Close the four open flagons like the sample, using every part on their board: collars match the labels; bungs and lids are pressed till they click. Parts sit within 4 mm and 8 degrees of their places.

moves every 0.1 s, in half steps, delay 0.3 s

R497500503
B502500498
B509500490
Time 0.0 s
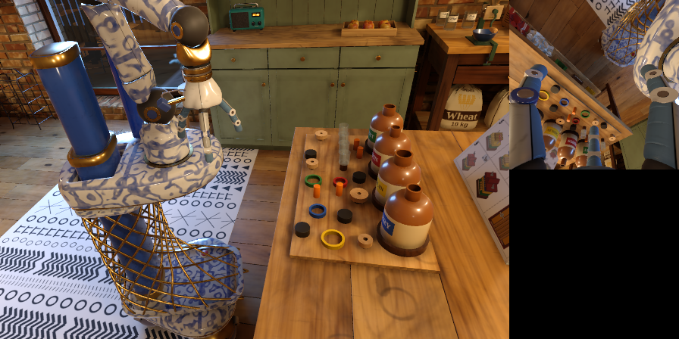C536 R471598418500600499491501600142t500418647i571541647m429541647e404517470

B519500480
B528500471
B535500464
B540499458
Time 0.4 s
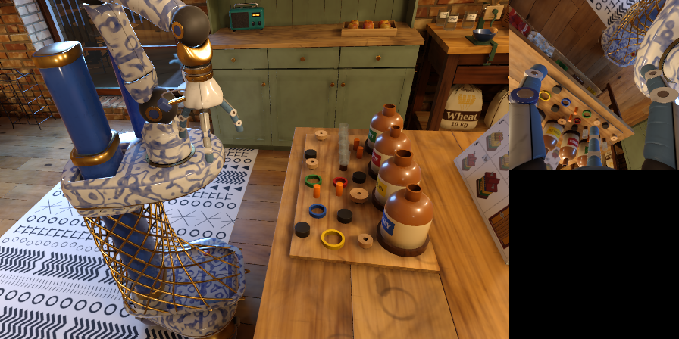C536 R473598418499600499494501600142t500418647i571541647m429541647e409517471

B543498455
B545499454
B542499456
B537499461
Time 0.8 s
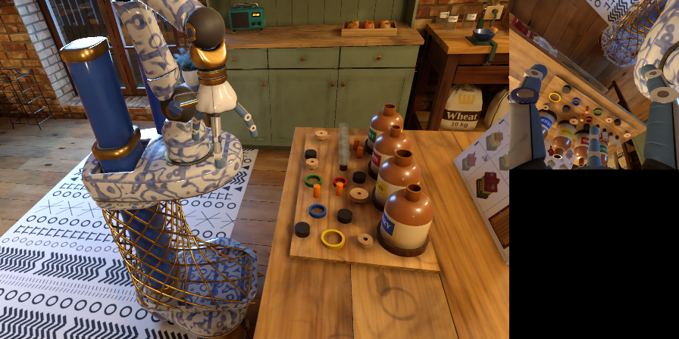C536 R483598410499600499507501600142t500418647i571541647m429541647e425517471

B531499468
B523500477
B512500487
hold
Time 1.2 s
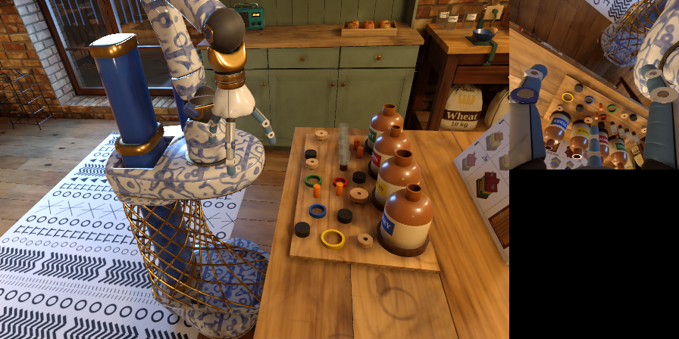C536 R490598403499600500517501599142t500418647i571541647m429541647e440517470

hold
hold
hold
R496502501
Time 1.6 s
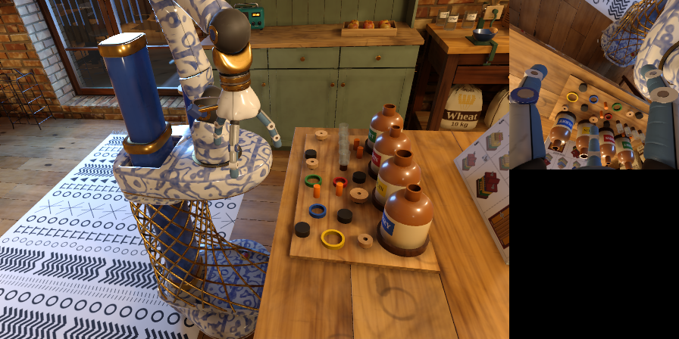C536 R491598402499600500519501598142t500418647i571541647m429541647e443517470

hold
hold
hold
R506502511500504500500t500505500i495497500m505497500
R518504524500506500500t500511500i491495500m509495500
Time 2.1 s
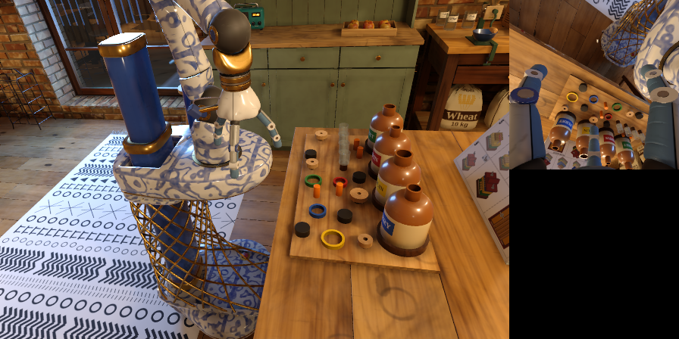C536 R491598402499600500519501598142t500418647i571541647m429541647e443517470

R534526540500508500500t500512500i490494500m510494500
R549552554500508500500t500510500i491495500m509495500
R557568561501510497500t500507500i491495500m509495500
R559570565501510497500t500505500i491495500m509495500
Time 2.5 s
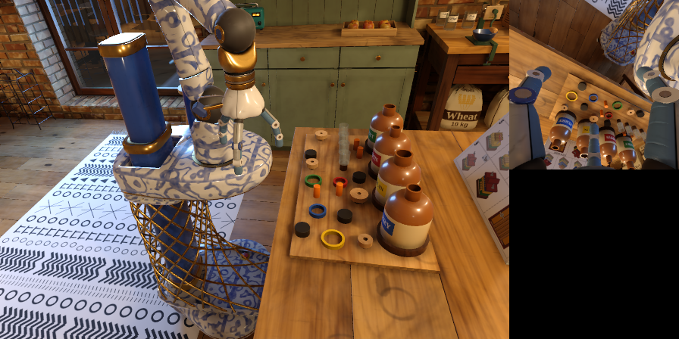C536 R495600406499600499523501597128t500428647i562536647m438536647e443517470

R557572568501510497500t500505500i491495500m509495500
R559574567501510497500t500506500i491495500m509495500
R559574567501510497500t500507500i491494500m509494500
R559574567501510497500t500508500i491494500m509494500
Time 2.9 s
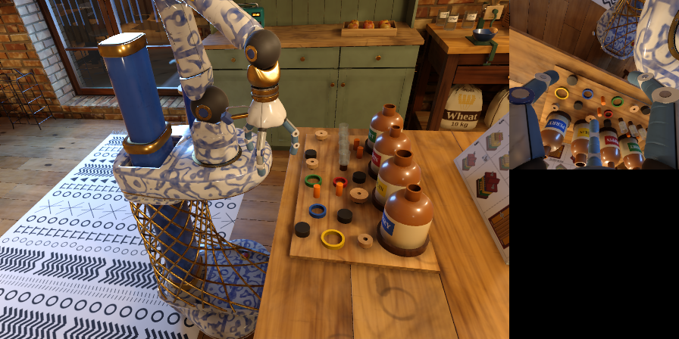C536 R508615419499600499530501595107t500436647i552530647m448530647e449516469

R559572565501510497500t500508500i490494500m510494500
R559572565501508497500t500508500i490494500m510494500
R559574567501508497500t500508500i495498500m505498500
R559574567501508496500t500508500i495498500m505498500
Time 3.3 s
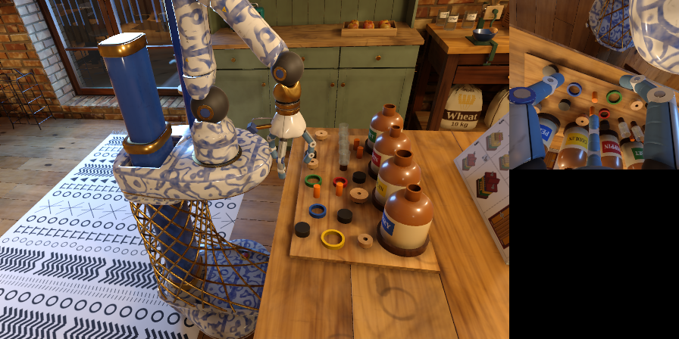C536 R521630433499600500537501593084t500445647i542524647m458524647e464515467

R555572562501506496500t500511500
R549568554t500504499i492495498m508495498
R532554536t500514496i479488493m521488493
R514536517t500503500i501500500m499500500
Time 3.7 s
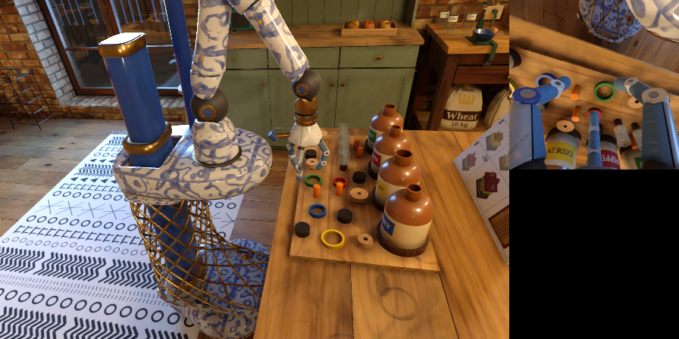C536 R534646446499600499542501591068t500455647i535520647m465520647e484518468

R504518505m494503501
Ri511506503
Rm495503501
hold
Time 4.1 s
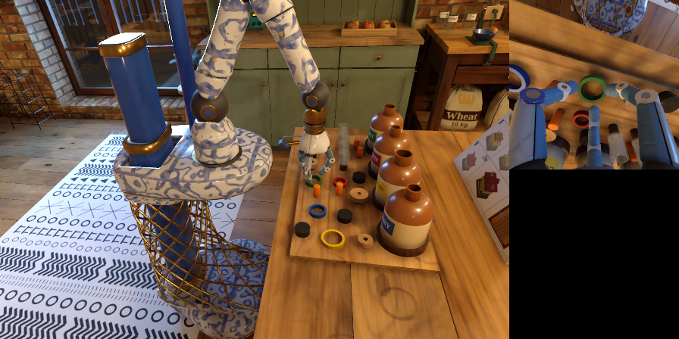C536 R538654451500600500542500591053t500463646i529517646m471516646e494521469

hold
hold
R496500499
hold
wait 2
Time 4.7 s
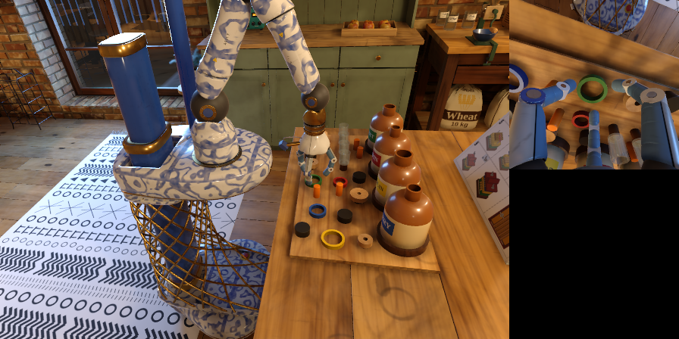C536 R539654451500600500542500591061t500461647i533519647m466519647e494521469

R497512497t500506500i496498500m504498500
R498520494501502502500
R499522496t500506500i496498500m504498500
R499518498t500506500i496498500m504497500
R496510501499500498500t500506500i496497500m504497500
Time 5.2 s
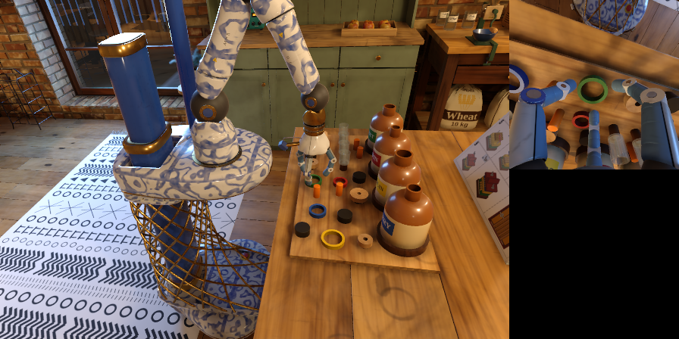C536 R538656451500600500542500591057t500464647i532518647m468519647e496522468

R498504501t500501500i499500500m501500500
Rt500505498i493496498m507496498
Rt500510496i487492495m513493495
Rt500514495i482490493m518490493
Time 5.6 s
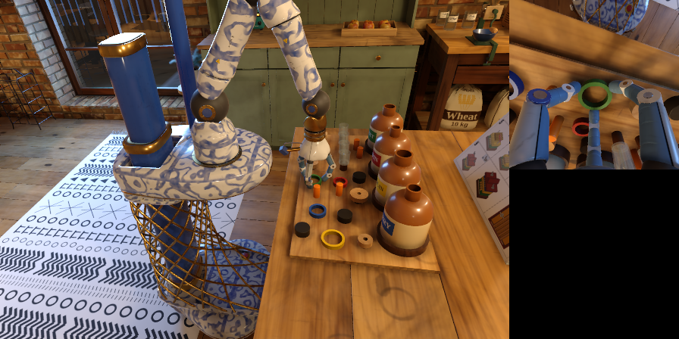C536 R538658450500600500542500591049t500469647i529517647m471517647e498523467

hold
hold
R496480501
R501458502
R517440514
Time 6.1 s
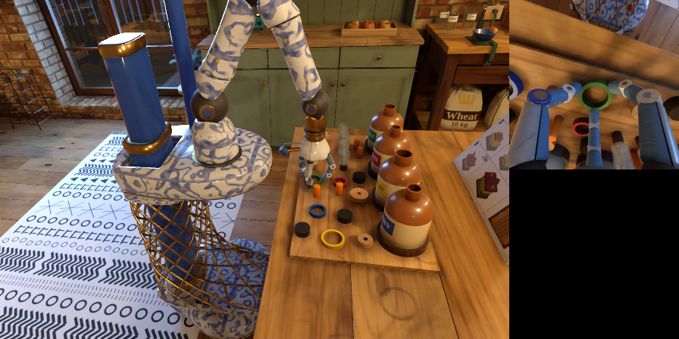C536 R539659450500600500542500591047t500471646i528516646m472516646e498523467

R540434527
R561434541500500500500
R573438550501500497500
R580444554
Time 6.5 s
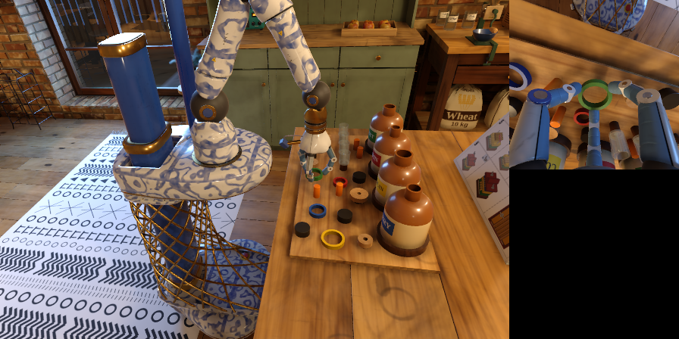C536 R541649452500600500542500591047t500471646i528516646m472516646e490520470

R583448555501500496500
R585450557501500496500
R583450557503500495500e559526527
R583452555503500495500
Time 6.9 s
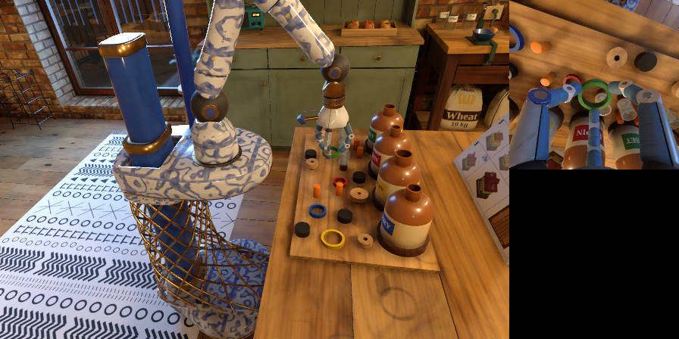C536 R558636462501600500543499590047t500471646i528516646m472516646e491520474

R583452555500500494500
R583450555500500494500
R583450557502500493500
R583454557
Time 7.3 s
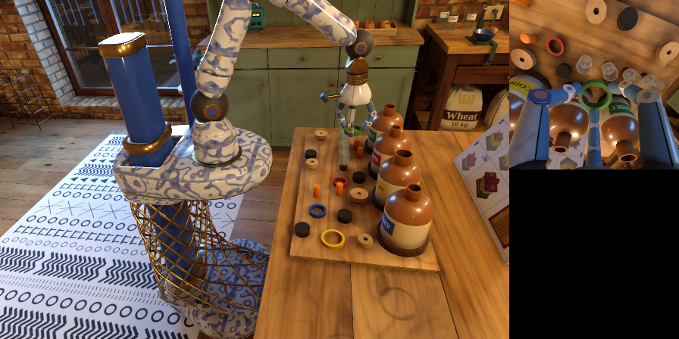C536 R576625474504600501542498590047t500471646i528516646m472516646e498524479

R582460554503500495500
R569476545502500493500
R548496533
R523514518
